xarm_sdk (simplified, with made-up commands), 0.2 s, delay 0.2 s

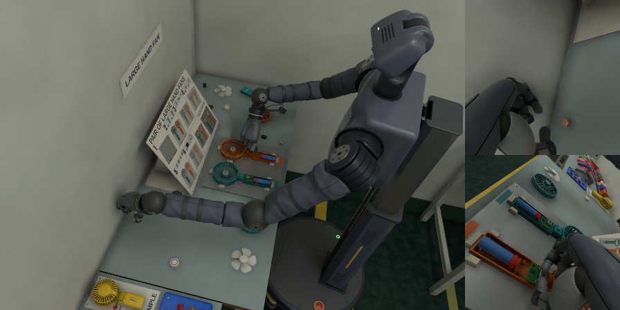R 424 -83 39, 0 4 -100, -16 99 4, 2, tips 18 35 106, 19 58 108, 6 45 62, -10 42 56, -22 42 51. L 688 401 49, 21 27 -94, -86 50 -5, 11, tips 18 -28 106, 18 -65 108, 6 -43 74, -10 -40 66, -21 -39 60. Base. Camera 159 880 1169, 22 -61 -76, -91 -40 6
right.set_servo_cartesian([423.6, -83.0, 39.4, 177.5, 0.6, -170.6])
right.set_gripper_position(15)
right.move_thumb(17.7, 34.7, 105.9)
right.move_index(18.5, 57.6, 108.0)
right.move_middle(6.4, 45.2, 62.2)
right.move_ring(-10.1, 42.1, 56.0)
right.move_little(-22.0, 42.3, 51.0)
left.set_servo_cartesian([688.0, 401.1, 48.6, -176.8, 19.7, -119.3])
left.set_gripper_position(96)
left.move_thumb(17.7, -28.5, 106.2)
left.move_index(17.6, -65.4, 107.6)
left.move_middle(6.5, -43.2, 73.8)
left.move_ring(-9.7, -39.8, 66.1)
left.move_little(-21.2, -39.2, 59.5)
base.move(0.0, 0.0, 0.0)

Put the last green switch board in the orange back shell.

right.set_servo_cartesian([413.5, -73.8, 31.7, 177.3, 0.0, -169.7])
right.set_gripper_position(0)
right.move_thumb(17.8, 41.3, 103.3)
right.move_index(19.8, 51.6, 104.3)
right.move_middle(6.4, 44.4, 62.7)
right.move_ring(-10.5, 41.6, 56.7)
right.move_little(-21.7, 42.3, 50.8)
left.set_servo_cartesian([688.1, 401.0, 48.5, -176.9, 19.7, -119.3])
left.set_gripper_position(102)
left.move_thumb(17.7, -27.8, 106.2)
left.move_middle(6.5, -43.3, 73.1)
left.move_ring(-9.7, -39.7, 66.1)
left.move_little(-21.0, -39.1, 59.5)
base.move(-0.1, 0.0, 0.0)
